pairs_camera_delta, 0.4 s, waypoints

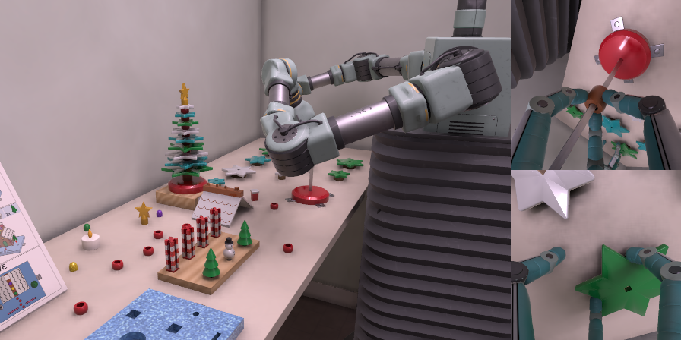R 132 -84 1692, -5 95 30, -99 0 -16, 83, tips 0 -50 147, 43 25 147, -43 25 147. L 158 -63 1201, 41 75 52, -74 61 -29, 23, tips 0 18 146, 17 -10 146, -18 -11 146. Base. Camera 455, 1 -95 -30

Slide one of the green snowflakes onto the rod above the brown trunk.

R: rotation rx=-0.4 ry=+0.5 rz=+0.1 grip=-5 thumb thumb_x=+0 thumb_y=+8 thumb_z=+0 index index_x=+0 index_y=+1 index_z=+0 middle middle_x=+0 middle_y=+0 middle_z=+0 | L: position x=-1 y=+75 z=+24 rotation rx=-0.8 ry=-0.6 rz=+1.7 grip=-15 thumb thumb_x=+0 thumb_y=-6 thumb_z=-3 index index_x=-10 index_y=+6 index_z=-5 middle middle_x=+10 middle_y=+7 middle_z=-5 | base forward=+0 left=+0 turn_left=+0.0
